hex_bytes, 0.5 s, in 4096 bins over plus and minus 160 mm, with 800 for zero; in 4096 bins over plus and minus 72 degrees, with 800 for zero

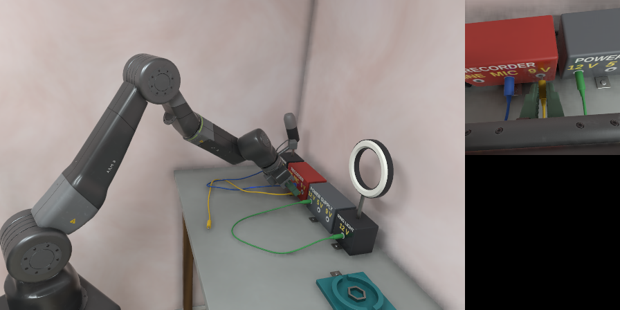R 229 508 947, 64 75 17, 26 0 -97, 10. Base. Camera 1373, 2 39 92, 100 -6 0

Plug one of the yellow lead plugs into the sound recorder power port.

8777FA85C800800800FFF7FD803801
